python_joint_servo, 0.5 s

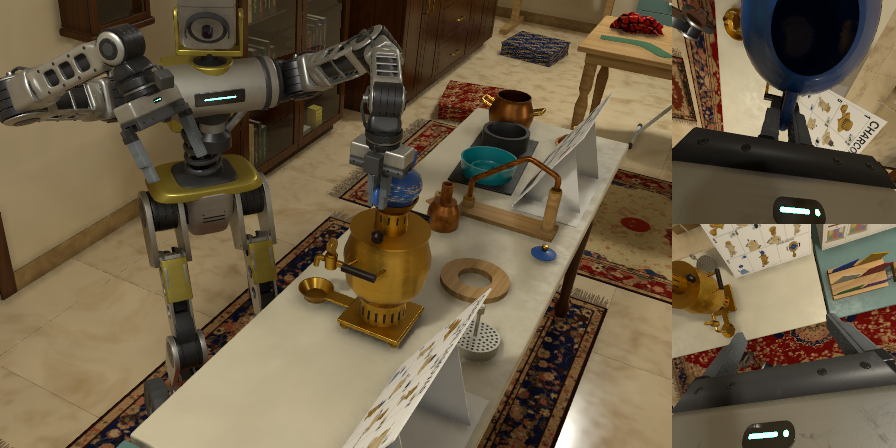R joints 116 46 -80 84 -78 91 10, 521 -202 477, 41 28 -87, 56 -83 0, 110. L joints 123 16 -128 54 -49 89 153, 564 172 354, 0 0 -100, 81 59 0, 12. Torso joints 407. Base. Camera 1635 -455 1056, -76 38 -52, 42 91 5
right.servo_j([2.023, 0.797, -1.390, 1.471, -1.359, 1.583, 0.167])
right.gripper.move(0.110)
left.servo_j([2.140, 0.277, -2.236, 0.947, -0.857, 1.550, 2.671])
left.gripper.move(0.012)
torso.move(0.407)
base.move(0.000, 0.000, 0.000)

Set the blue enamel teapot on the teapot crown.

left.servo_j([2.138, 0.277, -2.238, 0.950, -0.857, 1.547, 2.680])
left.gripper.move(0.040)
